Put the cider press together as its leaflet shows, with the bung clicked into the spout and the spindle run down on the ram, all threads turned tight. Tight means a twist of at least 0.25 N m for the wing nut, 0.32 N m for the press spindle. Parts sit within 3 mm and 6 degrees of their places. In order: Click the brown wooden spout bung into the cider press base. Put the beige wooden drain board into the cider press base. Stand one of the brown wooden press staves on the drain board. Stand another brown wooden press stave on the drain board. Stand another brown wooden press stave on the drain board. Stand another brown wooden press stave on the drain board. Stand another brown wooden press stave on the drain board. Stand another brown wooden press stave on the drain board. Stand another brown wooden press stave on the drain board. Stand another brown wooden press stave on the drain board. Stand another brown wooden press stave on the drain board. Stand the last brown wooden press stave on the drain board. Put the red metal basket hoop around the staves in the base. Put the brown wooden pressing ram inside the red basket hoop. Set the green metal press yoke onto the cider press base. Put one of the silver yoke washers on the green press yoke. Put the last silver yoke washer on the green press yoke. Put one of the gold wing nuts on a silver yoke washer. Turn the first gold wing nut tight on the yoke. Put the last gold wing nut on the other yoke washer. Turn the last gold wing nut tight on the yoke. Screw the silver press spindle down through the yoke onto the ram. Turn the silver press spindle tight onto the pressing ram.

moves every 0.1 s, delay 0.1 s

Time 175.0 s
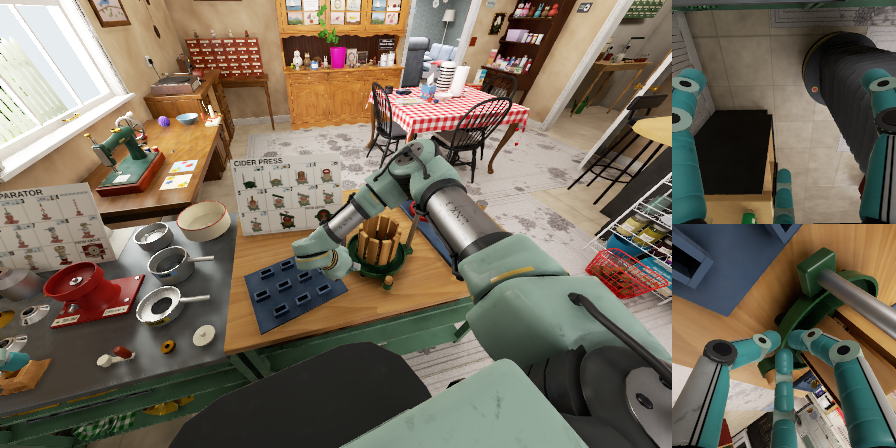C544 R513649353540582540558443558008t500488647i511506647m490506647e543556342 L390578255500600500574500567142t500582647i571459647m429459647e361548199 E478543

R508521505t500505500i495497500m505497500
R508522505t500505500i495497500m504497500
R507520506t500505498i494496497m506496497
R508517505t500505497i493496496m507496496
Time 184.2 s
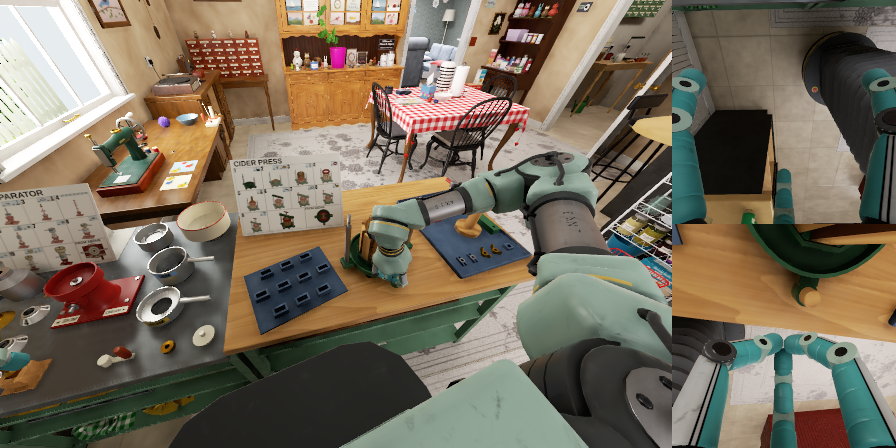C543 R543638338520598508598480495003t500490644i506505644m491504644e596556331 L390578255500600500574500567142t500582647i571459647m429459647e360548199 E478543

Rt500520488i476486480m524486481
Rt500524483i471483472m529484473
Rt500518488i477486480m523487481
Rt500512493i485490488m516491489
Rt500506497i492494495m508495495
Rt500499500i500499500m501500500
Rt500497501i503501501m497501501
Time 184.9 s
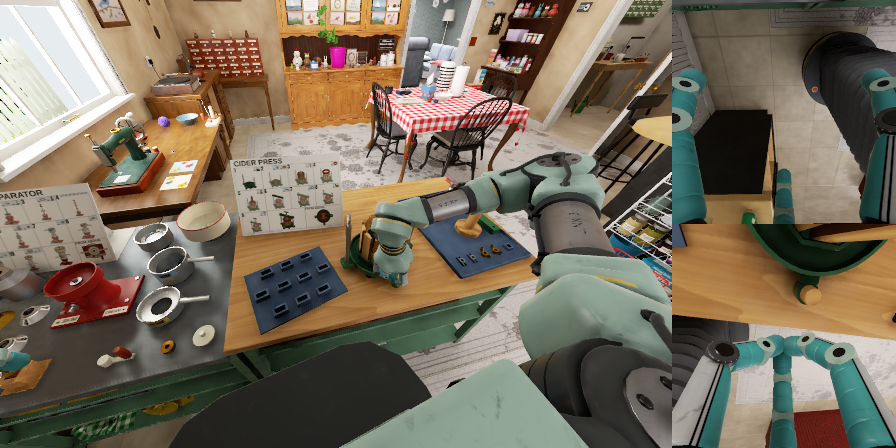C544 R543638337519598508598481494000t500493644i504504643m493502643e598556330 L390579255500600500574500567142t500582647i571459647m429459647e360548199 E478543

Rm498501501
Rt500501500i500499500m501500500
Rt500513494i485491490m515492490
Rt500523486i473484477m527485478
Rt500521486
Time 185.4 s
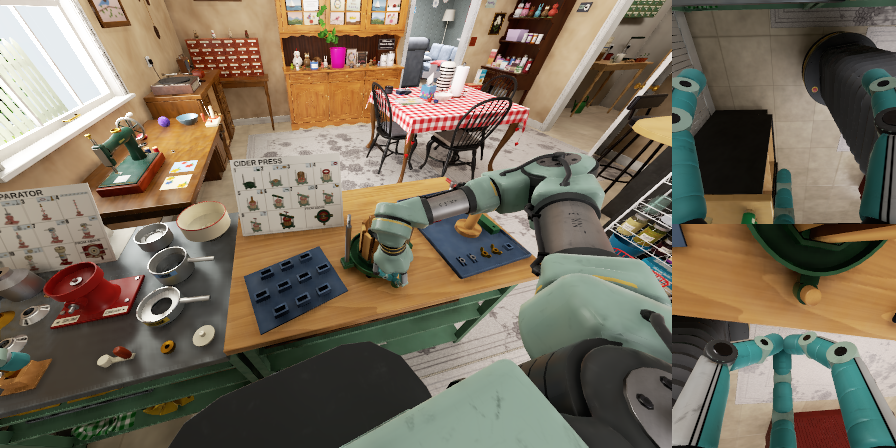C544 R543638337519598508598481494000t500492644i505504643m493502643e598556330 L390579255500600500574500567142t500582647i571459647m429459647e360548199 E478543

Rt500514491i482489486m518491487
Rt500507495i490494493m511495493
Rt500501499i497498499m503500499
Rt500497501i502501502m498502502
Ri502501501m498502501
Ri501500500
Rt500508496i491494494m509496494
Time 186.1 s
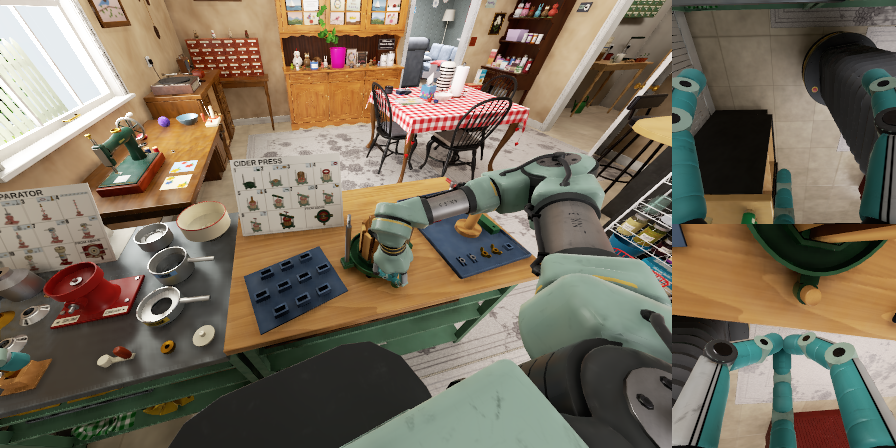C544 R543638337519598508598481494002t500490645i506504645m491504644e598556330 L390579255500600500574500567142t500582647i571459647m429459647e360548199 E478543

Rt500519489i478487483m522488484
Rt500525483i471483473m529484474
Rt500517489i478487482m522488483
Rt500511493i486491489m514492490
Rt500504497i493496495m507497496
Rt500498500i501501501m499501501
Rt500498500i501501501m498501501
